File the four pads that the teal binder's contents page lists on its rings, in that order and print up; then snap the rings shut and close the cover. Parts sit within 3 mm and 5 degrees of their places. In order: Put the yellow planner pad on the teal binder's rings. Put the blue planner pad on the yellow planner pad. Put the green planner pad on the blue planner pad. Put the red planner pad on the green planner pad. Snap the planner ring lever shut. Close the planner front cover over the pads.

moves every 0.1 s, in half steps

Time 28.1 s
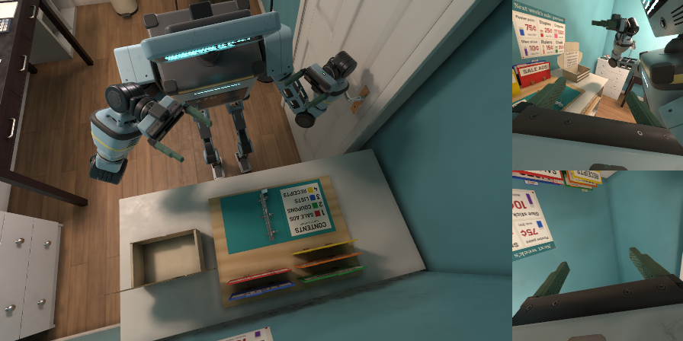C568 R467631321586513450550502586110e380685323 L538661384419506441442503581110e567734414

hold
R500494502 L500494500e505496513
R500480502e499482504 L500482502e513486536
R499464504498500500500e496466507 L499466504498500500500e516470549
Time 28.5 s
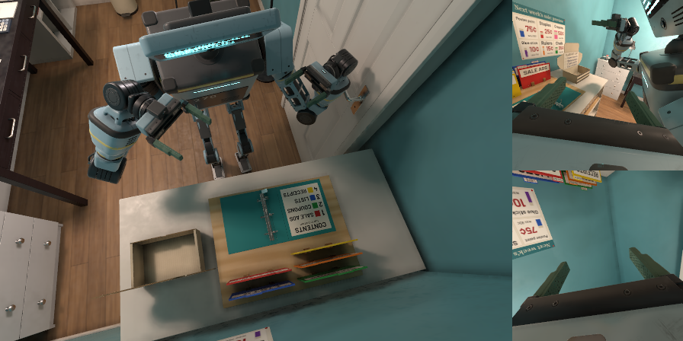C568 R467628321586512450550503586110e380683323 L538659384419506441441503581110e568733417

R499452504e496454509 L499452504e516456549
R497440503498500500500e496444509 L500442502498500500500e519444543
R499442504e495446511 L500446502e513446536
R500454502e493454515 L500454502e501452531
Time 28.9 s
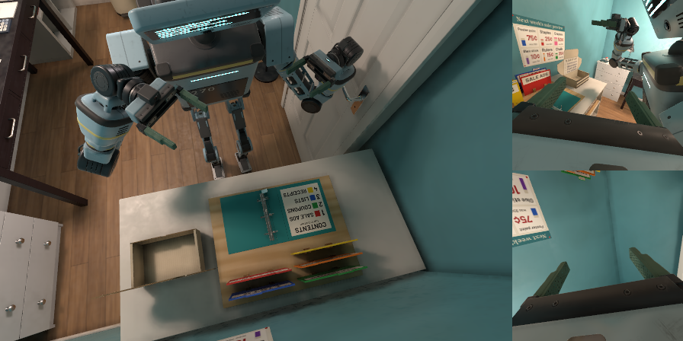C568 R467616322586511450550504586110e379671325 L538647385419506441442505581110e572721426

R500456502e492458517 L500456502e498454528
R498458502e491460521 L500458500498500500500e494456527
R500458502e491460523 L500458500e494454529
R500460500e488462526 L500462500e493454533
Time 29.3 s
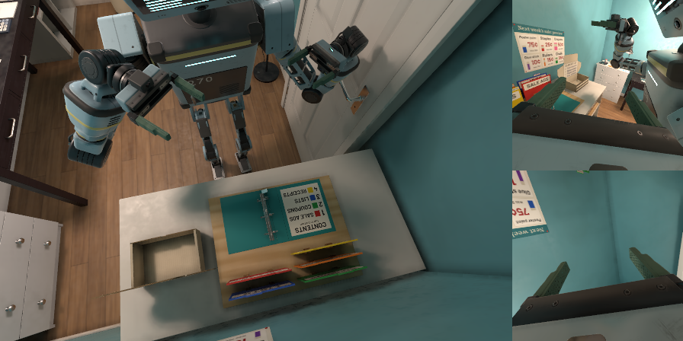C568 R467606323586511450550504586110e378662329 L538637385419505442442506581110e572711432

R501464496e487464530 L500464498502500500500e494452538
R502478492e484476535 L501474496504500501500e489458543
R502496490502500500500e487490530 L503490495504498501500e491472543
R502510490504500501500 L503504495504498501500e497490532
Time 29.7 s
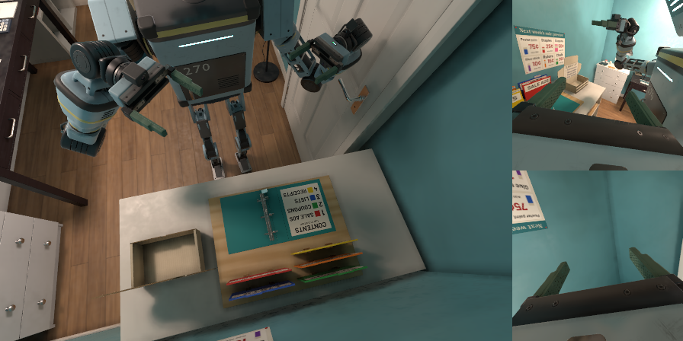C568 R467602321586512450550503586110e375656336 L538633384419506441441504581110e570702441

Le505500515
hold
hold
R500494502
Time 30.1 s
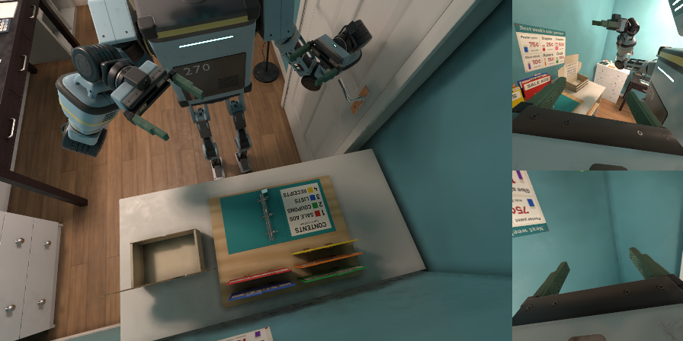C568 R467603321586513450550502586110e374657336 L538633384419507441441503581110e570702443

R498500500500500498460 L498500500500502500500
R495510495501496494460 L498502498
R491526486501492488460 L497506497500504502500
R484542478502486480460 L493512496498508502500
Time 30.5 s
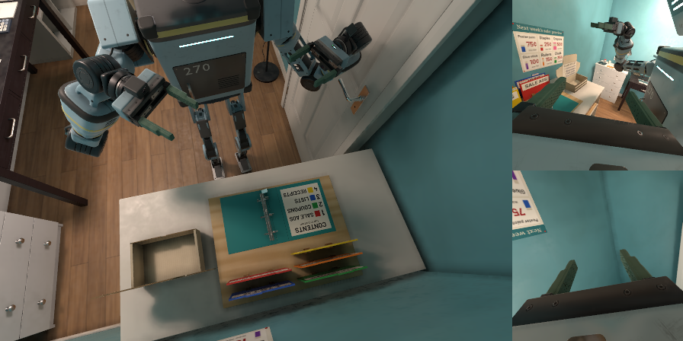C568 R466607318588508454546498589072e372662339 L538635383418506443443503582110e570702443

R478556471504482472460 L489520495498512502500
R471568463508480463468 L485526495499516504500
R468576458509480459500 L483530492499518504500
R465578455512482454500 L481536492499520504500
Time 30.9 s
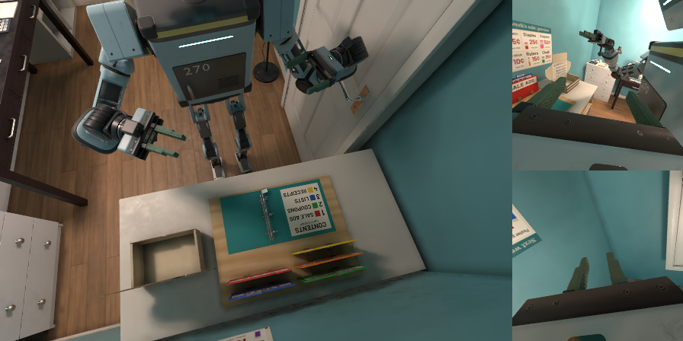C568 R460622311593485467530482594032e364684353 L535641382412504453454502589110e565706442

R463576455515486450500e520602586 L479542493499522504500
R460580450520492447500e561608587 L473550492499524506500
R458582448524494444500e592602587 L469556493498526508500
R458580450528498445500e603582580 L466558495500526510500
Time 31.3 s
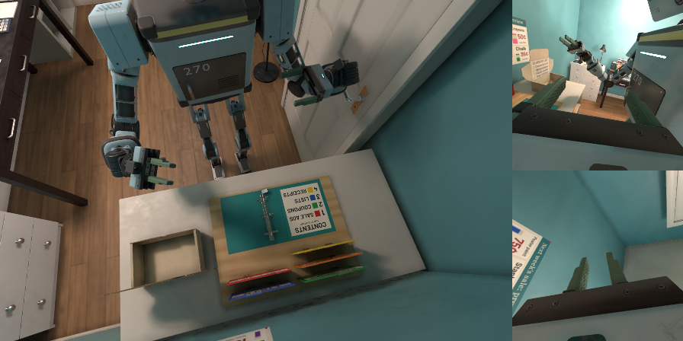C568 R451640299583455467512457590032e374706372 L528652380404499471471501596110e557711441

R458576450532502446500e603562574 L464560498500526510500
R460574450538506449500e592544565 L461560500500526508500e475514519
R461570453543508452500 L461558502500524508500e486508526
R463566455547510455500 L462560504502522511500e482510525
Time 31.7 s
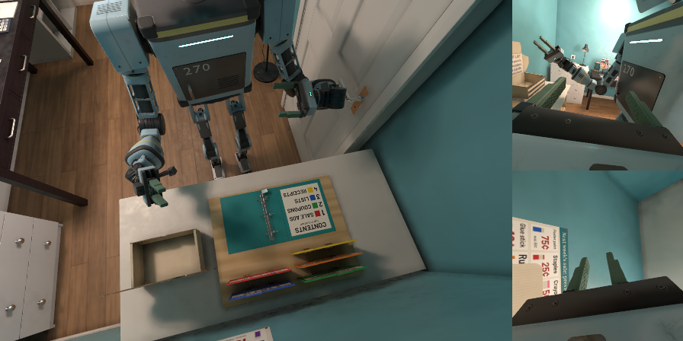C568 R442654290563441450498434575032e393716387 L521664380401493487487500599110e550714444

R465564455550512460500 L460558506502520511500e488508528
R467562456555514465500 L457558509504518511500e484508527
R470556461556514469500 L457556511504516511500e484506525
R474546468552512477500 L461550510502514509500e495504523
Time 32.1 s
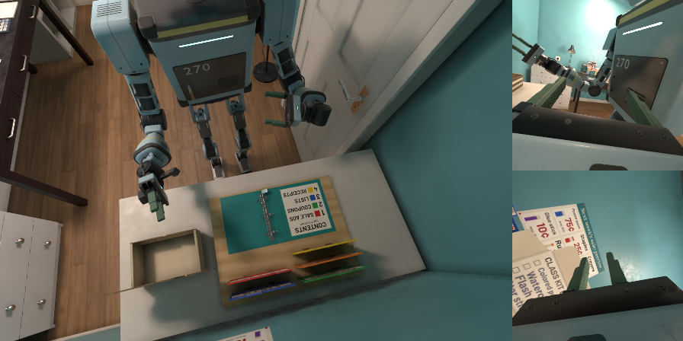C568 R435669280540455420481411541032e393718393 L511678382401483502503497600110e546716450

R479534475545510483500 L467542509503510507500e494502517
R480532477542510485500 L470538508503510507500e485506513
R480534477548510486500 L467540511502510509500e491502514
R482542478557508490500 L462546514504510511500e496502520
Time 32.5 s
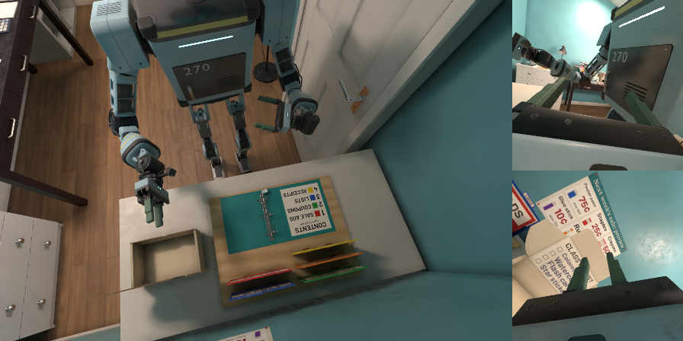C568 R431676275531481407472405510032e367709383 L504687384403477510511495599110e544717453

R482540480563506493500 L457548517504510511500
R485542482565504494500 L455552519506510511500
R486536487567504494500 L453550518506508511500e478504516
R490534492568502496500 L453550520506508511500e492500519
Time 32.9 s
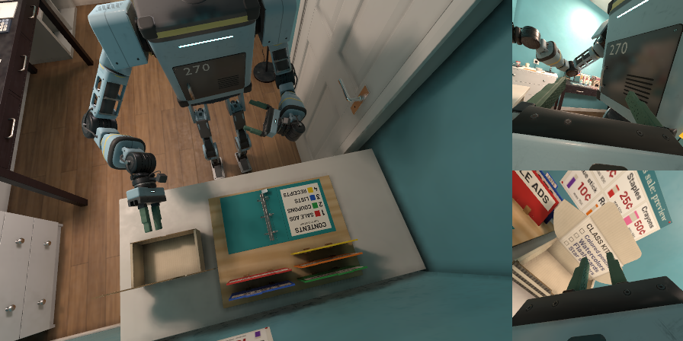C568 R428684272528520406468410471032e355694370 L495697387406469515518493598110e540718457

R493528496570498497500 L452550522506506511500
R496528499570496497500 L454550523506506510500
R497520503568494496500 L452546522506504510500
R498518508568492496500 L452546522508504510500e473504512
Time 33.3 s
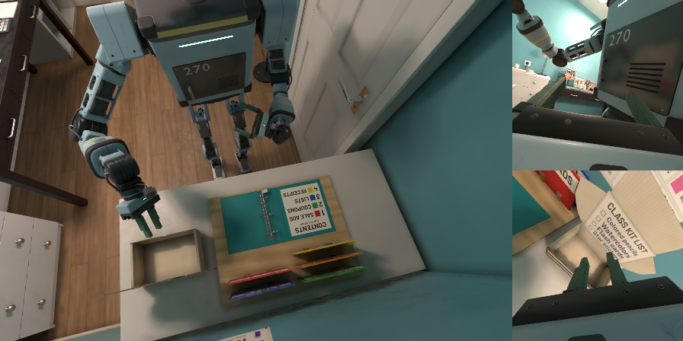C568 R426690272530567432468440426032e355682358 L483709393410459517523490597110e534719460

R500516510568492496500 L456542523506504510500e490500510
R502512511568492496500 L465534521504502509500e496500507
R504508511562494495500 L472528516505502507500
R503506513556494496500 L477522511505502505500
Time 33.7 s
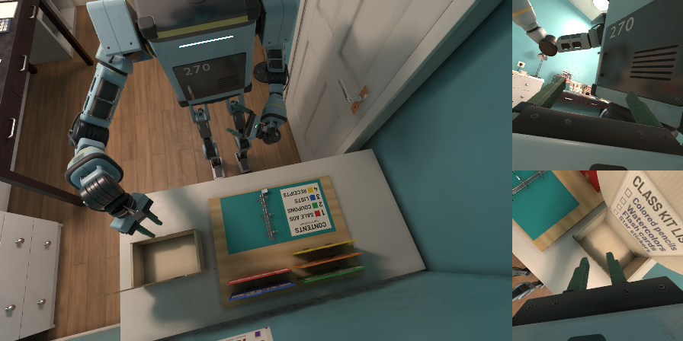C568 R426693274535590472472482406032e363674347 L476716397414453518526487596110e531720462

R502502511542496497500 L484514509503500503500
R501500506527498498500 L489510506
R499500504515500499500
L498502500500500500500
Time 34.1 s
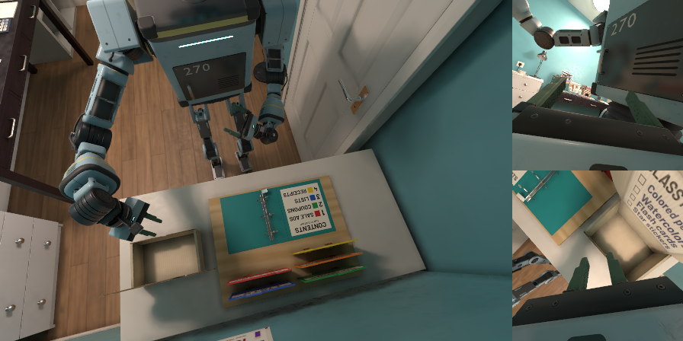C568 R426693275536593490473500404032e370670343 L474718398414452517526487595110e529720462

hold
L500500500
hold
B503502504
B509507513
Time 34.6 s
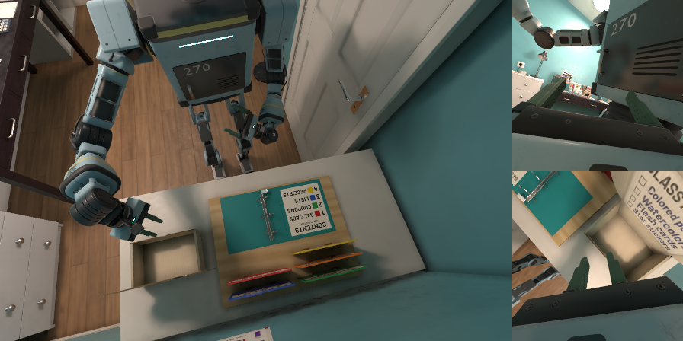C568 R428693275536593490474500403032e370670342 L475718398414452516526487596110e529720462

B517514525
B524521536
B531527545
B536532553
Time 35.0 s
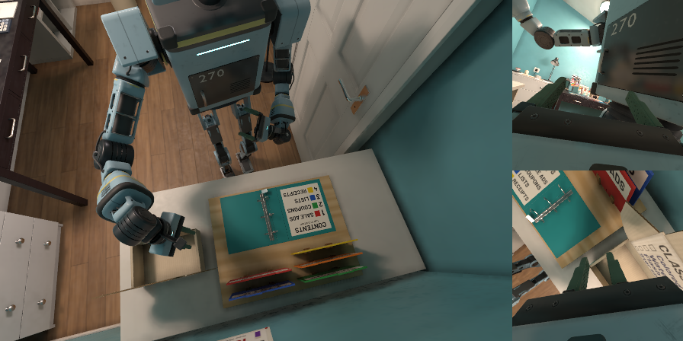C568 R460693265537593494485500401032e391670327 L492718392413452506514486598110e537720463

B539535558
L502500500 B540537562
B540537562
B539535560
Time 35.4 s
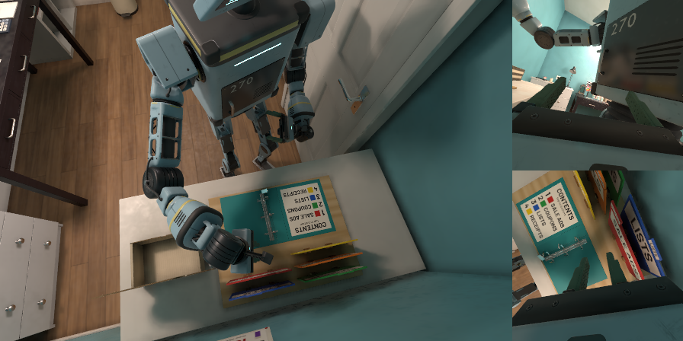C568 R513693257537593501504500400032e433670306 L521718389413452490496486599110e552720466

B536533556
B532529550
B527524540
B521517530
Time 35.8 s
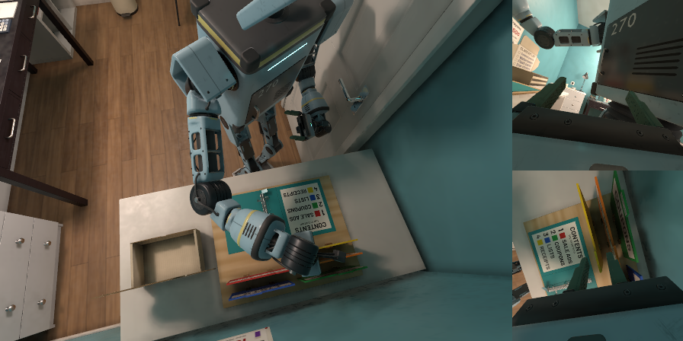C568 R550693257537593506517500401032e470670294 L541718389415452479483486598110e563720471

B513511520
hold
hold
hold
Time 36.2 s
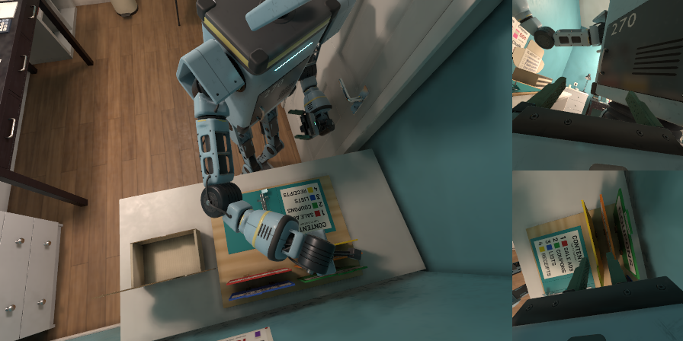C568 R559693259537593507520500402032e478670293 L545718390416452476480486597110e565720472

R500500500
hold
hold
hold
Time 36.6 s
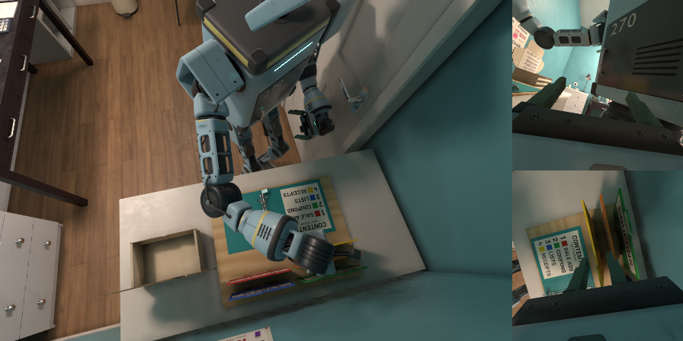C568 R559693259537593507520500402032e478670293 L546718390416452476480486597110e565720472

hold
hold
hold
R502512502
R503528507500498502500
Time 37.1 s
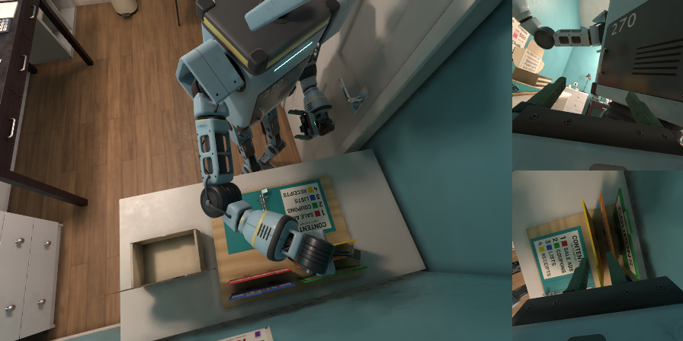C568 R559694259537593507520500402032e478671293 L546718390416452476480486597110e565720472

R506550510
R506562510500498502500
R505566507
R502562502
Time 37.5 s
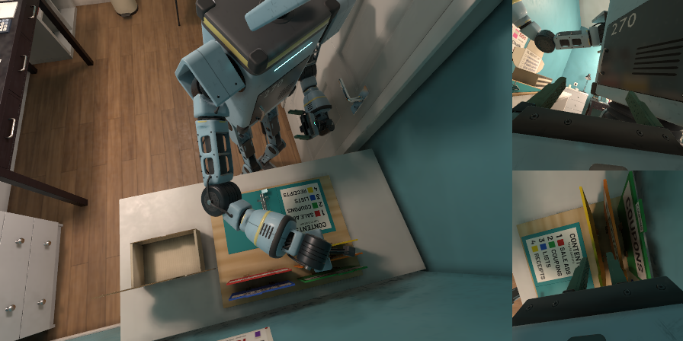C568 R561704261535593508521500402032e478676295 L546718390416452476480486597110e565720472

R500550502
R500536500500498500468
R502520500
hold
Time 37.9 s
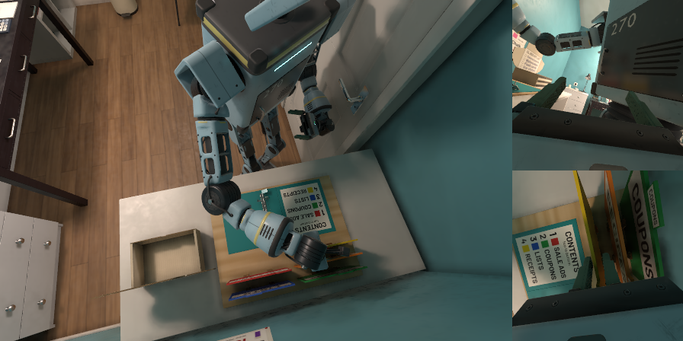C568 R561714261535593508522500403013e477679297 L546718390416452476480486597110e565720472

hold
hold
hold
R498496498
R498484498
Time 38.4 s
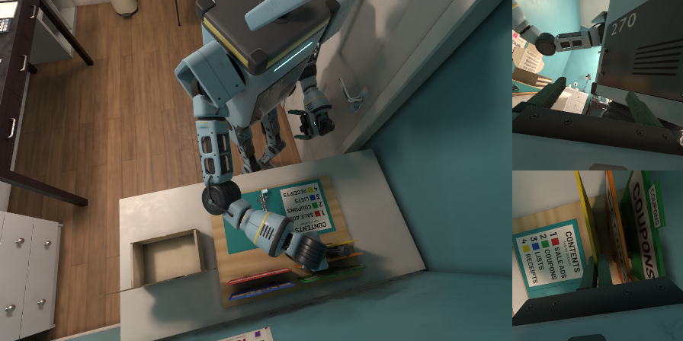C568 R561714261535593508522500403004e477679297 L546718390416452476480486597110e565720472

R500468500
R502454500
R500450500500502500500
R493460505505506495500
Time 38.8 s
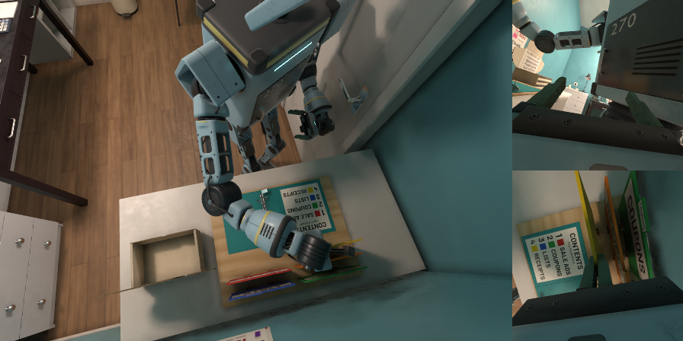C568 R561704261535593508521501402004e478676295 L546718390416452476480486597110e565720472

R485476511512512490500
R473486521522520484500
R463486529531528478500
R452488534538534476500
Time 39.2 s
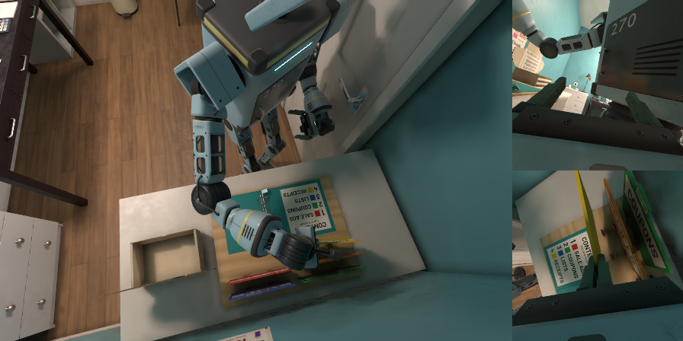C568 R554701266549585517505517402004e469679297 L546718390416452476480486597110e565720472

R445490537540536474500
R436490539541536472500
R429490542540536474500
R426492541540536476500
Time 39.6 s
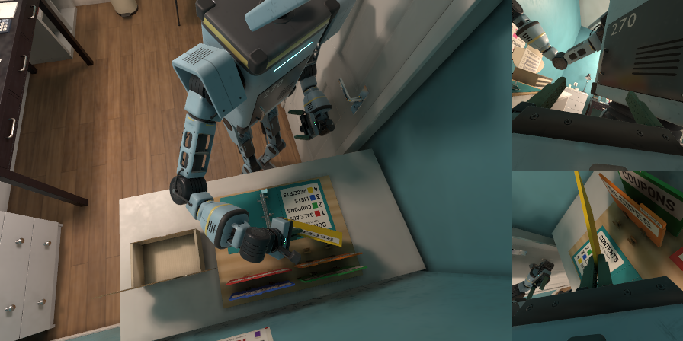C568 R540699275571567523484547413004e448688306 L546718390416452476480486597110e565720472

R424496539540536476500
R420502538538536477500
R415506535537536479500
R409514531537536479500
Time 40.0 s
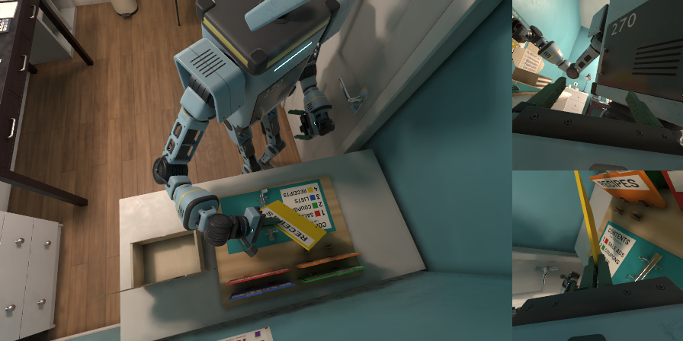C568 R522699282586548518473572436004e428695325 L546718390416452476480486597110e565720472

R404524528535538479500
R398534525535538481500
R399540521534538483500
R402552520534540485500
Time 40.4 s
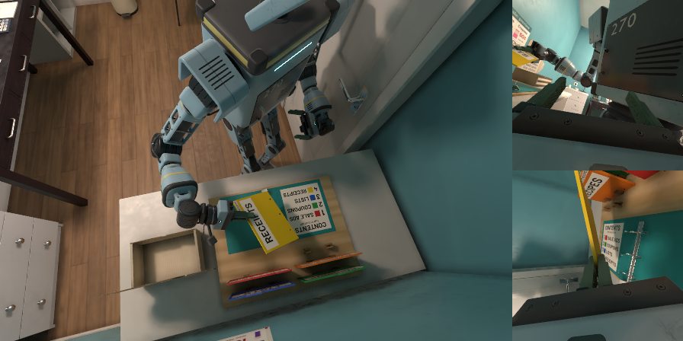C568 R500706288594533501469589467004e418701353 L546718390416452476480486597110e565720472

R406562516532540486500
R421566516527534488500
R441568516523528489500
R470556514516518493500
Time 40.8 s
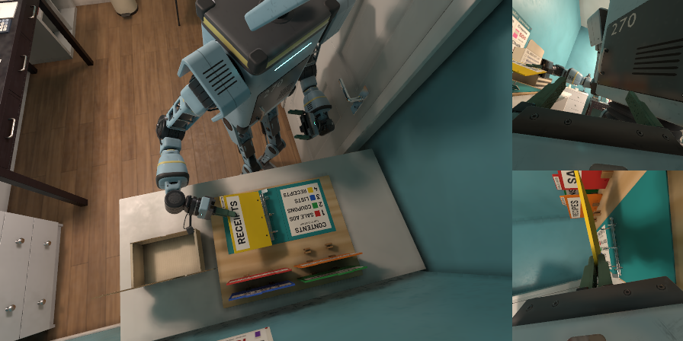C568 R485720291595526483472596492004e419704374 L545718390416452476480486597110e565720472

R491542512509508498500
R503522507502502498500
hold
hold
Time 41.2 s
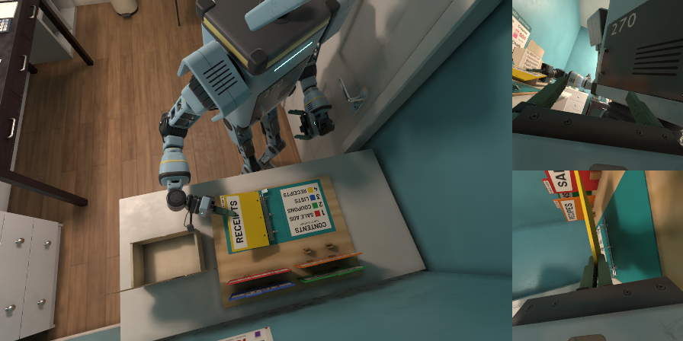C568 R485724292595526482473596494004e421705378 L546718390416452476480486597110e565720472

hold
R503504503
R505510507
R506512510500498500500
R506514510
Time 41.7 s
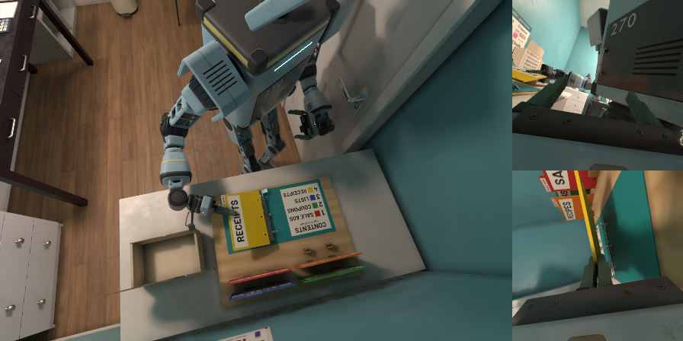C568 R486726294595526483473596494004e421705378 L546718390416452476480486597110e565720472

R505514505
R502516500
R500518500
R500518500
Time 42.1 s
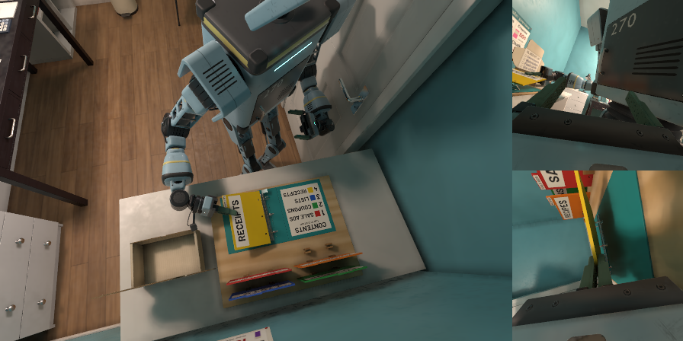C568 R486729294595526483473596494004e423706379 L545718390416452476480486597110e565720472

R500518500
R500518500
R500514500
R500510500
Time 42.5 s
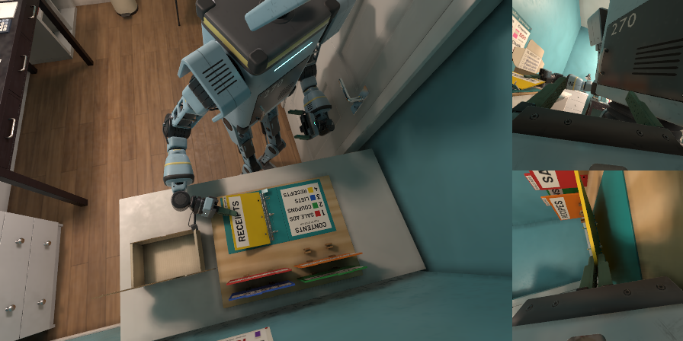C568 R486733294595526483473596494004e424707379 L546718390416452476480486597110e565720472

hold
hold
hold
R500500500500500500525
